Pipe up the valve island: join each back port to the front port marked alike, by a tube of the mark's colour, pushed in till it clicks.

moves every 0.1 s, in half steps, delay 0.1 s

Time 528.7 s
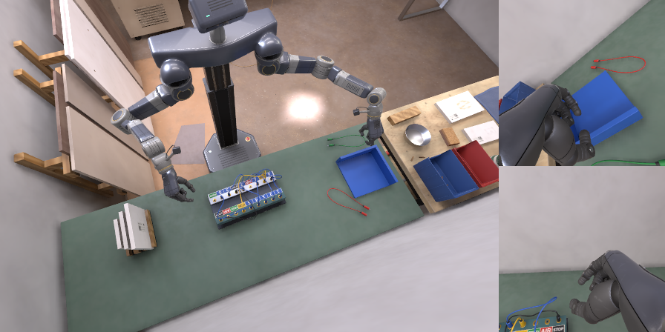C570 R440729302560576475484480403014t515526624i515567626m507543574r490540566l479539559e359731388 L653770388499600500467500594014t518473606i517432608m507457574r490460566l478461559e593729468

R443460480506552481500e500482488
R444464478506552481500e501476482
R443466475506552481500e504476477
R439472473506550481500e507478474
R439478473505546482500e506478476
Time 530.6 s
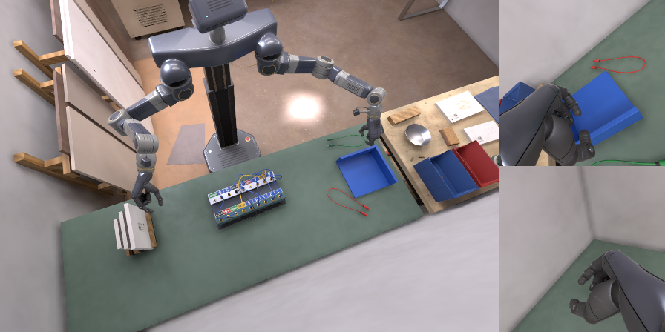C570 R413718289547564440421501439014t515526624i515567626m507543574r490540566l479539559e360725383 L653770388499600500467500594014t518473606i517432608m507457574r490460566l478461559e593729468

B498506494
B496513487
B493521481
B490528474
B488534468
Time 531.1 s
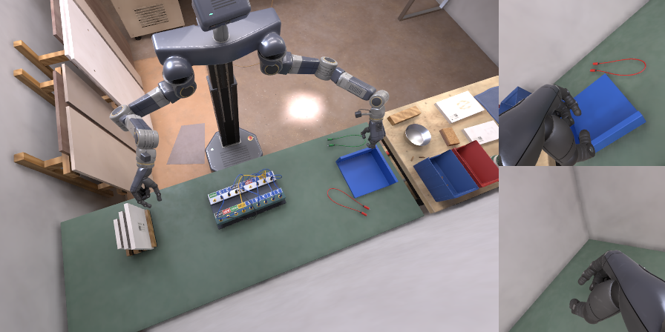C570 R411718297544564437418501443014t515526624i515567626m507543574r490540566l479539559e363725395 L655770383500600500472500596014t518473606i517432608m507457574r490460566l478461559e600729467

B487540463
B486546458
B484550453
B483554449
B483558446
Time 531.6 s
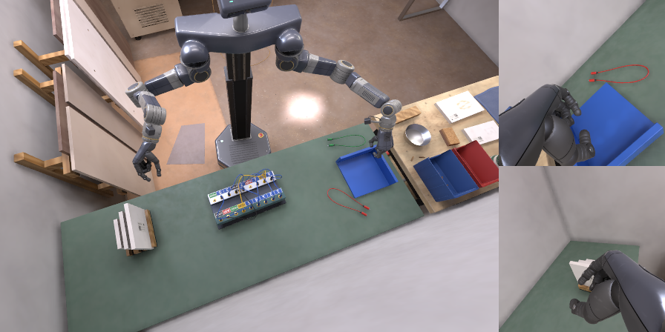C570 R407718322534564431410501456014t515526624i515567626m507543574r490540566l479539559e372725421 L661770370499600500487500599014t518473606i517432608m507457574r490460566l478461559e617729462

B482562442
B481564440
B480565439
B480566439
B481566438
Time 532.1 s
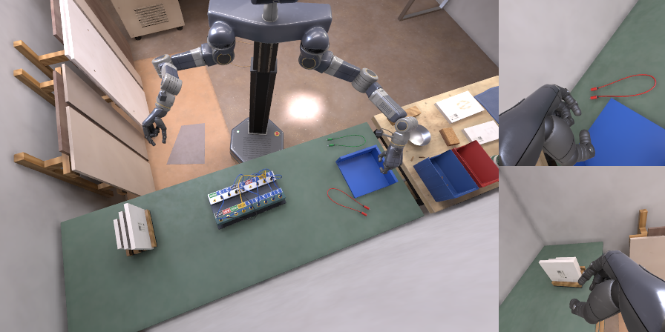C570 R408718360518564425403501478014t515526624i515567626m507543574r490540566l479539559e396725462 L667770349500600500510500600014t518473606i517432608m507457574r490460566l478461559e644729447

B481565439
B481564440
B481562443
B482558445
B483554449
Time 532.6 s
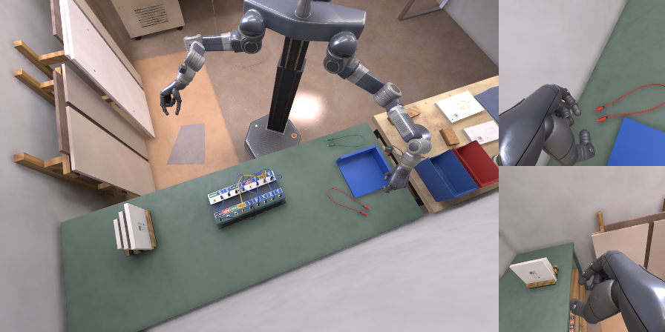C570 R419718399498564423400500503014t515526624i515567626m507543574r490540566l479539559e437725505 L667770323500600500534500594014t518473606i517432608m507457574r490460566l478461559e671729423

B485550453
B486546458
B487540462
B489534468
B491527474
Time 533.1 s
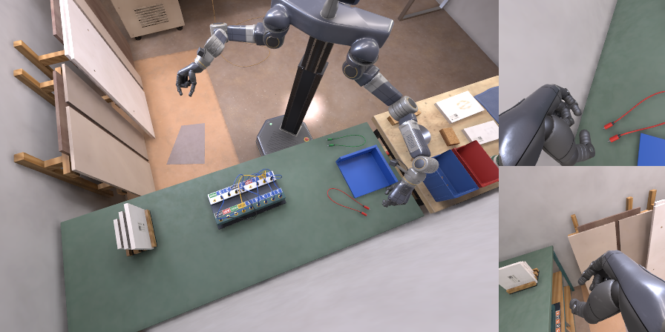C570 R430718420487564425402500517014t515526624i515567626m507543574r490540566l479539559e461725521 L664770309500600501548500588014t518473606i517432608m507457574r490460566l478461559e682729408

B493520480
B495514487
B498507494
hold
hold
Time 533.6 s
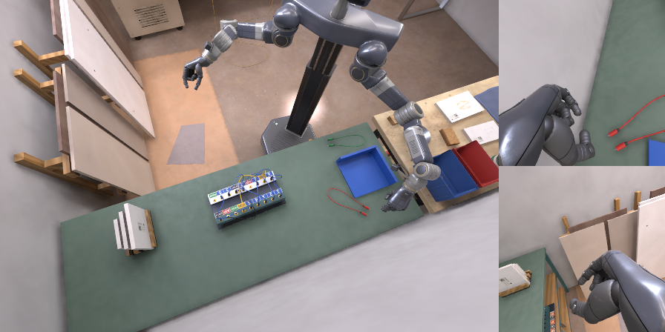C570 R435718427483564425403500523014t515526624i515567626m507543574r490540566l479539559e474725528 L662770304500600501552500585014t518473606i517432608m507457574r490460566l478461559e687729400

hold
hold
hold
R503498503
hold
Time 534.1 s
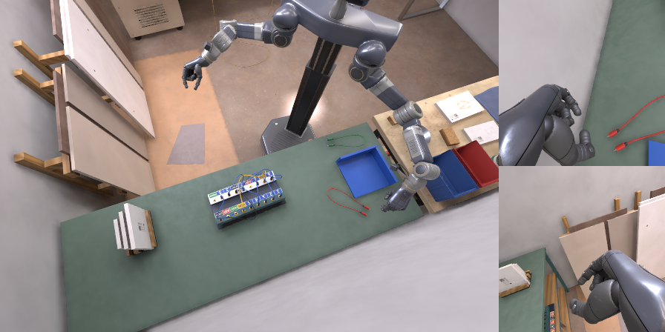C570 R434718427483564425403501523014t515526624i515567626m507543574r490540566l479539559e474725528 L662770304500600500552500585014t518473606i517432608m507457574r490460566l478461559e687729401

hold
L499498503
R500504504 L501502502
R501514504e499516498 L501514504e499516498
R501530502e499532496 L501530504e499532498
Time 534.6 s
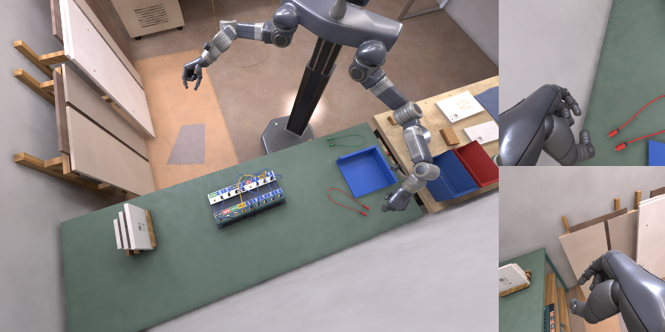C570 R434719428483564425403501523014t515526624i515567626m507543574r490540566l479539559e474725528 L662771304500600500552500585014t518473606i517432608m507457574r490460566l478461559e687729401

R501542502e499542498 L501542502e497542499
R501548502e502546499 L498548501e497544499
R501546502e502546499 L499546503e497544499
R501540502e499540498 L501538504e497540499
R501534504e499536498 L501534504e499536498
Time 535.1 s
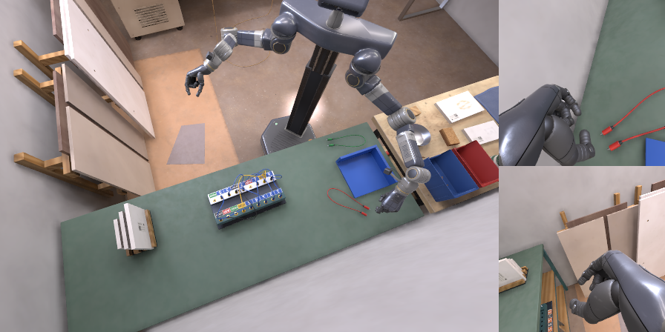C570 R434731427483564425403501523014t515526624i515567626m507543574r490540566l479539559e474737528 L662783304500600500552500585014t518473606i517432608m507457574r490460566l478461559e686740401

R501532504e499536498 L501532502e499536498
R500536504e499538498 L501534502e499536496
R499538503e499538498 L501536502e499538496
R501534502e497534497 L501534502e499538498
R501524502e496526495 L499522503e501530497
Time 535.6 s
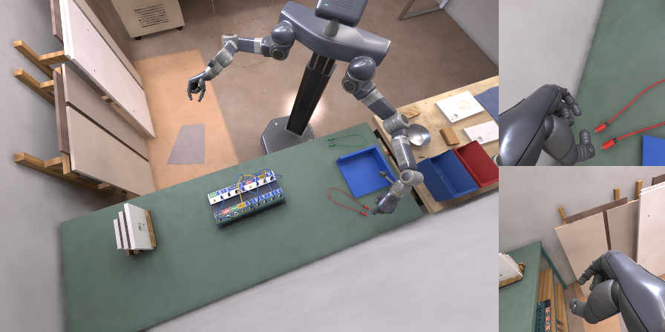C570 R435742427483564425403501523014t515526624i515567626m507543574r490540566l479539559e474749528 L662795304500600500552500585014t518473606i517432608m507457574r490460566l478461559e687753401

hold
hold
hold
L501502502
hold
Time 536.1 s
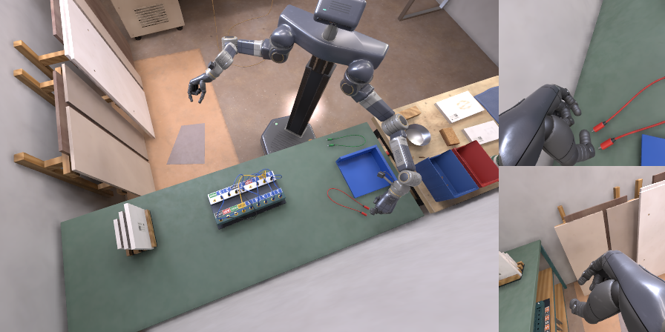C570 R435744428483564425403501523014t515526624i515567626m507543574r490540566l479539559e474751528 L662795304500600500552500585014t518473606i517432608m507457574r490460566l478461559e687755401

L501502502
L504508505
L511518506
L519534510500498500500
L523550510
